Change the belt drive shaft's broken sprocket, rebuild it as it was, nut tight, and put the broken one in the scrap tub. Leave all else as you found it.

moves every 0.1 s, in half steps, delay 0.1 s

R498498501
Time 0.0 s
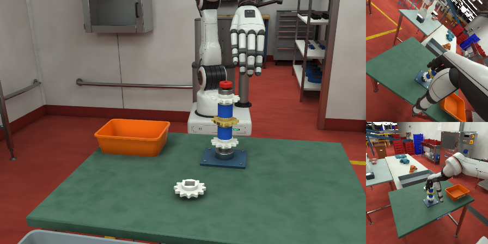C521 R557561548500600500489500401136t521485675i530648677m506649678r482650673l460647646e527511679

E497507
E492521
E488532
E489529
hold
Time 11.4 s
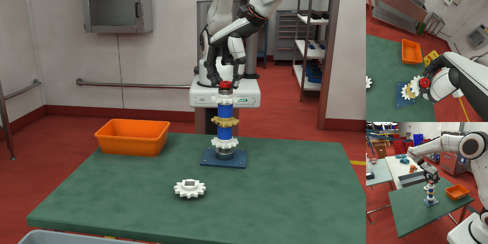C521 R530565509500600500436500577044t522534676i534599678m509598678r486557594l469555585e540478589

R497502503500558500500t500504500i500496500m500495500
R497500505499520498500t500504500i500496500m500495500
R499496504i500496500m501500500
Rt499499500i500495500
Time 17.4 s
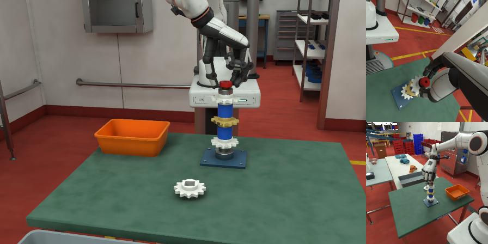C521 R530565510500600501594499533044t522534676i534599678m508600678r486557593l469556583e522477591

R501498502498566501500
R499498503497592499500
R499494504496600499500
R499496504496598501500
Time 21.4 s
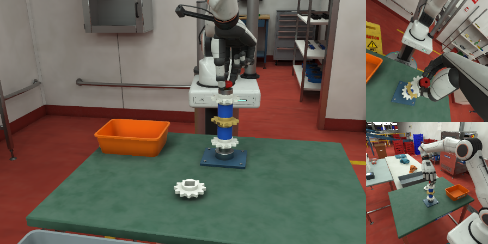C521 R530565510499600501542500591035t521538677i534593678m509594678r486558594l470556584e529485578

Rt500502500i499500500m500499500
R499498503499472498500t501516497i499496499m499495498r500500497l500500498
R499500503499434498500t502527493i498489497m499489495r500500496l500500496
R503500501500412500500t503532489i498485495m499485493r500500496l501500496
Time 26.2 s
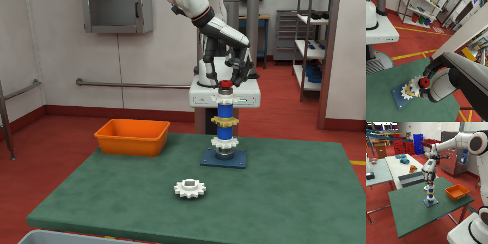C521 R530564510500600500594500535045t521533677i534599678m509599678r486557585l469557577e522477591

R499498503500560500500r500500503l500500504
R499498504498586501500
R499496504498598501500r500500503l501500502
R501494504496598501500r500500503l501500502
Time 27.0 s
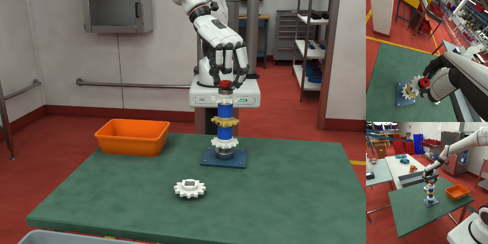C521 R530565509501600502568501427044t521534677i533599678m509599678r486557593l470556584e529466620

R501496504496554501500
R499498503499548503500
R501498502499544503500
R501498502496544501500
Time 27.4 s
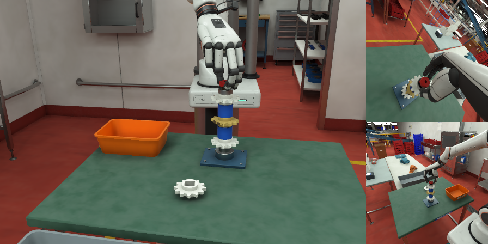C521 R530565510500600502533501406044t521534677i533599678m509599678r486557593l470555585e532465632

R501496502496542501500
R501496502499538503500
R502498499501538502500
R502500499501538502500
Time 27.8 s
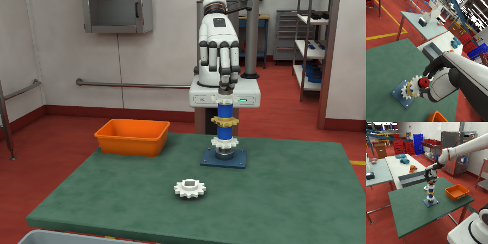C521 R530564510501600501502501400044t521534677i533599678m509599678r486557593l470555585e533465638

R500498500499538503500
R499498503499538503500
R501498502500540500500
R500500500500544500500
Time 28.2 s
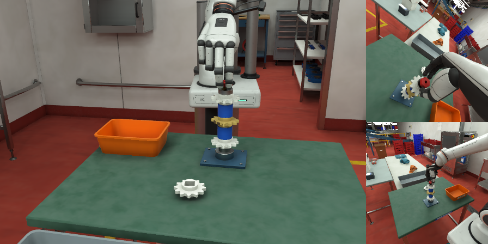C521 R530564510501600500473500404044t521534677i533599678m509599678r486557593l470555585e533465640

R500500500501546502500
R500498500501546502500
R498498501501556502500
R498500501501576502500
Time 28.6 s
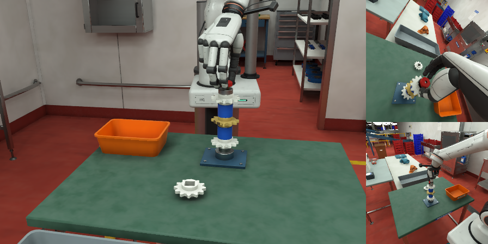C521 R530564510501600500441500419044t521534677i533599678m509599678r486557593l470555585e532465637

R500500500503588501500
R500500500503596501500
R500502500503600501500
R500502500503604501500
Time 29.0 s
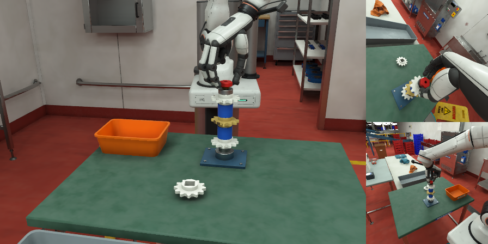C521 R530564510501600499403500474044t521534677i533599678m509599678r486557593l470555585e536466621

R498502501504606501500
R499502503504608501500
R499504503504608499500
R499504503503606497500
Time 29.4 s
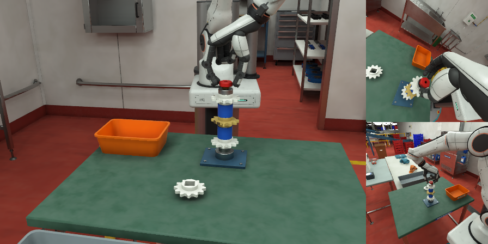C521 R530564509499600499415500552044t521534677i533599678m509599678r486557593l470555585e541473598

R497502503501604497500
R499502503501606497500
R499502504501606497500t500504500i500497500m500495500
R499500503501602497500t500505500i500496500m500494500
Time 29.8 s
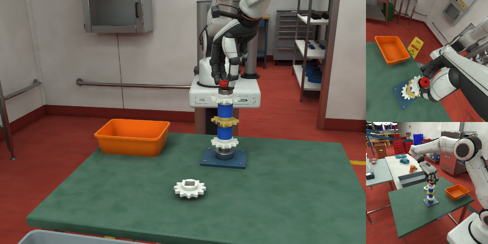C521 R530564509499600499478500597044t521534677i533599678m509599678r486557593l470555585e537483581

R499498503499590496500i500496500m500494500
R499498503499558496500t500504500i500495500m500494500
Rt500499500i500496500m500499499
Ri500495500
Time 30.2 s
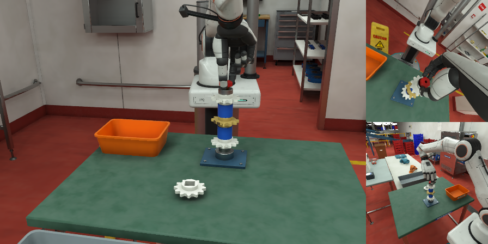C521 R530564509499600500531500595034t521538677i534594678m509593679r486557593l470555585e530485578

R499498503499500498500t501511498i499496499m500493498r500500499l501500499
Rt502523494i499492497m500488496r500500496l501500496
R499498503500496500500t502525493i499491497m499488496
R499498503500464500500i499490497m499488496r500500496l501501496
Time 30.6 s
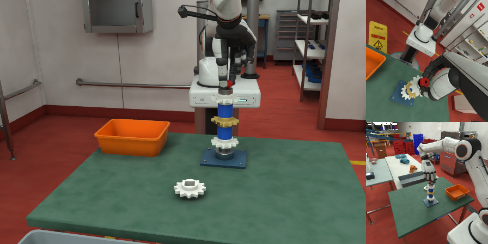C521 R530564509500600500531500595032t521539676i534592678m509592678r486557591l470555582e529485578

R499498503500426500500t503525493i498489497m499487496r500500496l501501496
R501498502500404500500t502526492i498488497m500486495r500500496
R501498502501394502500t502529491i498487496m500485494r499501496l500501497
R499498503501392502500t501532490i498485496m500484494r499501496l500501497
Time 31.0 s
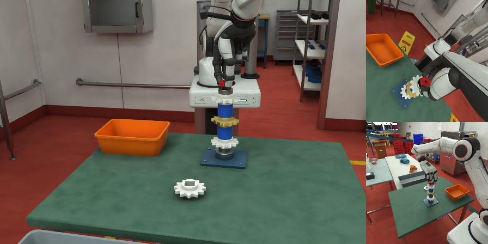C521 R530565509501600500485500599030t523540676i534592678m508591678r486557587l470556578e535484579

R499498503501392502500r500501496l500501497
R499496503498392501500r500501496l500501497
R498496501498390501500l500501497
R498496501498392501500
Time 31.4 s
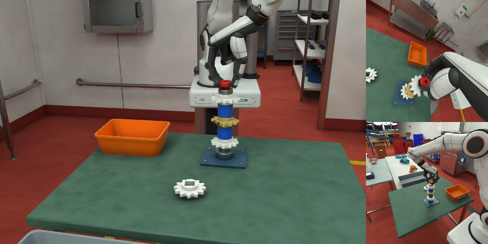C521 R530564510501600501412500547030t523540677i534592678m508591678r486558581l469558574e540475593

R498496501498392501500r499502499l500501499
R498496501498394501500
R500496500496398499500
R498496501496408499500t500532490r500502499
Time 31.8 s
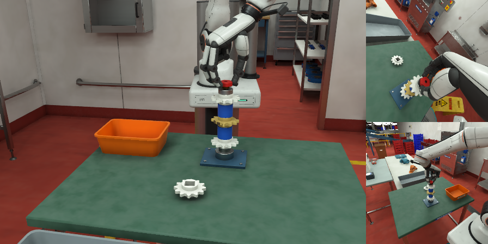C521 R530565510500600502406500467030t522540677i534591678m508591678r486560580l469559572e537467616

R498496501497416499500
R500498500497420499500
R500498500497432497500
R498496501497450497500
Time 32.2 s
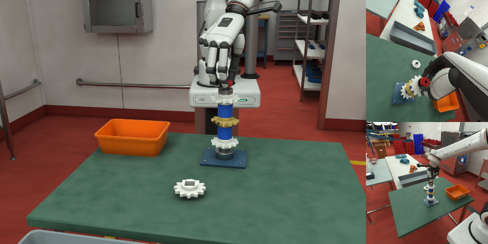C521 R530565510499600501444501417030t521541677i534591678m508591678r486561579l469559572e533465634

R498498501497460499500
R500498500499462498500
R498498501499462498500
R498498501499460498500
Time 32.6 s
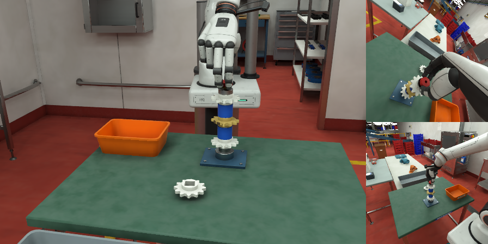C521 R530564510499600501474501404030t521540677i534591678m508591678r486561579l469559572e533465639

R498498501499462498500
R498498501499464498500
R498498501499462498500
R498498501500462500500
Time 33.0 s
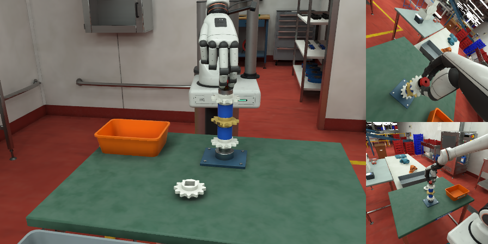C521 R530564510499600501499500400030t521540677i534591678m508591678r486561579l469559572e533465639

R498498501500462500500
R498498501501460497500
R498498501501454497500
R500498500501450497500
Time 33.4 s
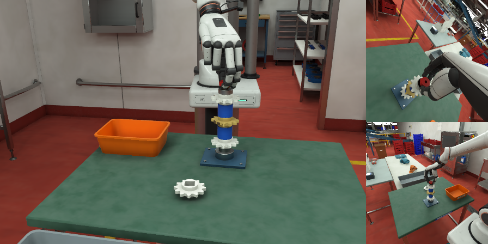C521 R530564510499600500532500405030t521540677i534591678m508591678r486561579l469559572e533465635

R500498500499448498500
R500498500501444497500
R500498500502434499500
R500498500502422499500
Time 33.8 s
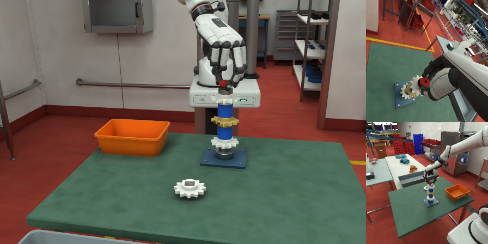C521 R530564510499600499568500426030t522540677i534591678m508591678r486561579l469559572e530465626

R500498500504414499500
R498500501504408499500
R500500500504404499500t500520495i498492498m500491497
R500500500506400498500t500503499i500498499m500498499
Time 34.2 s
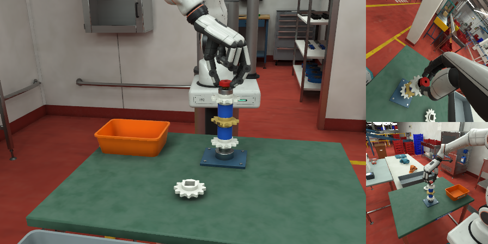C521 R530564510499600498597500475030t522540677i534591678m508591678r486561579l469559572e525469608

R500500500506410500500t500499500i500501500m500501500
R500500500504446501500t499499500i500501500m500501500
Rt499498500i500501500m500502500
Rt499498500i500502500m500503500
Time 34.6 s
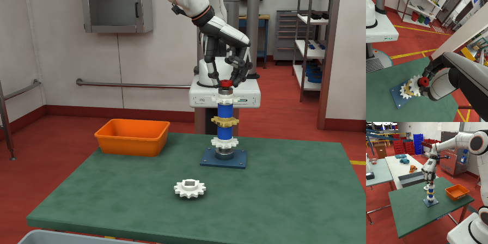C521 R530564509501600498593500536034t522538677i534594678m508592678r486561579l469559572e523476592

Rt499494500i500506500m500507500r500498503l501498503
R499498504503500501500t500496500i499506500r500499505l501497504
Ri499503500r500497510l501497508
R499498503500504500500l500499505
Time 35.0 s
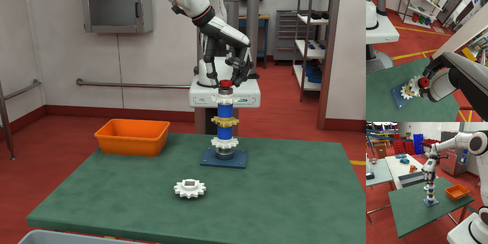C521 R530564509500600500593500536045t521533677i534600678m508599678r486560583l469557576e523477591

R499500503500518500500r500501505l500499504
R499500504500536500500t500501500r500500503l501500502
R500498506500566500500r500500503l501500502
R499496504498590501500l501500503
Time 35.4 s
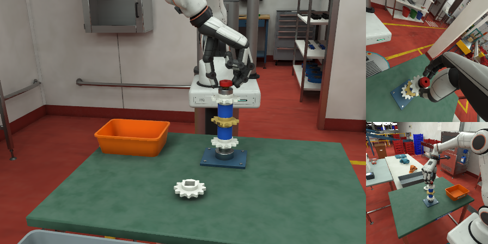C521 R530565509500600501599500516045t522533677i534599678m508599678r486559591l469556581e522475594

R499494504498600501500r500499502
R501496504496600499500l500500502
R499496503496592499500
R499496504496582501500
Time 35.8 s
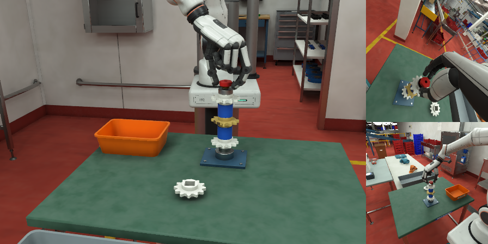C521 R530565510500600502584501446044t522534677i534599678m508599678r486557593l470556584e526468613

R501496502496572501500
R501496502494562502500
R501496502497552503500
R499498504499546503500
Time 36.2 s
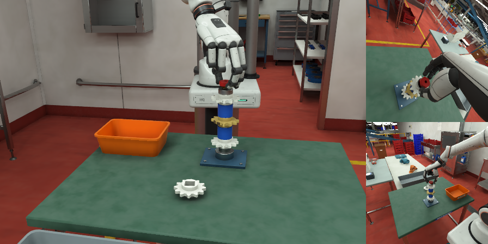C521 R530564510501600501546501411044t522534677i534599678m508599678r486557594l469556584e531465629

R501498502499544503500
R501498502497542503500
R501498502496540501500
R501498502498538501500
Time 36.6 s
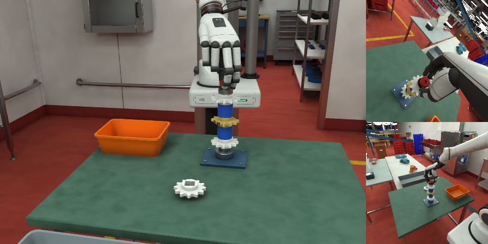C521 R530564510500600501515501401044t522534677i534599678m508599678r486557594l469556584e533465637

R500498500501536502500
R502498499501538502500
R503498501499538503500
R501498502499538503500
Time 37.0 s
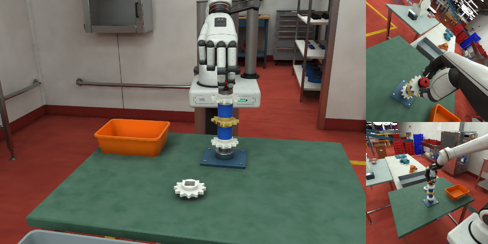C521 R530564510501600501485501401044t522534677i534599678m508599678r486557594l469556584e533465640

R498500501501542502500
R500500500501546502500
R500498500501546502500
R500498500501548502500
